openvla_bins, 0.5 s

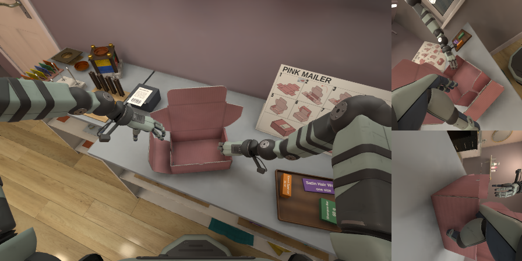R 128 79 777, -10 -1 99, -99 5 -10, 4, tips 15 32 103, 20 47 104, 4 49 103, -10 49 102. L -167 27 657, 1 57 82, -100 7 -4, 81, tips 12 9 103, 17 -84 106, 3 -88 105, -11 -89 102. Base. Head 0 54. Camera 711, 0 -58 -81

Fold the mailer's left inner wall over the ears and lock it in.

128 128 128 128 128 128 1 128 128 128 128 128 128 128 128 128 128 128 128 84 150 133 132 165 102 197 128 121 128 128 134 128 128 134 128 128 136 128 128 128 128 128 128
